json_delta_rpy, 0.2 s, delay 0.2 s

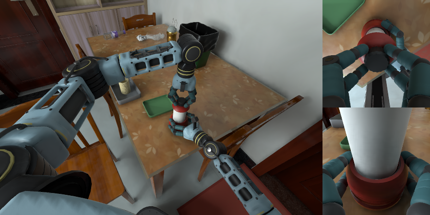R 526 139 36, 50 83 -24, 85 -52 0, 67, tips 19 -40 131, 19 43 131, -19 51 131, -19 -49 131. L 526 138 166, 0 -1 -100, 20 -98 1, 22, tips 19 19 130, 19 -19 130, -19 -20 130, -19 21 131. Base. Head 26 48. Camera 123 35 578, 60 29 -74, 44 -90 0

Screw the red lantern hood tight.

{"right": {"grip": 0.47}, "left": {"rotation": {"roll": -0.1, "pitch": 0.1, "yaw": -23.5}, "grip": 0.03, "thumb": {"thumb_x": 0.5, "thumb_y": -2.4, "thumb_z": -1.1}, "index": {"index_x": 0.0, "index_y": 2.1, "index_z": -1.0}, "middle": {"middle_x": 0.0, "middle_y": 3.0, "middle_z": -1.0}, "ring": {"ring_x": 0.0, "ring_y": -2.0, "ring_z": -1.0}}}
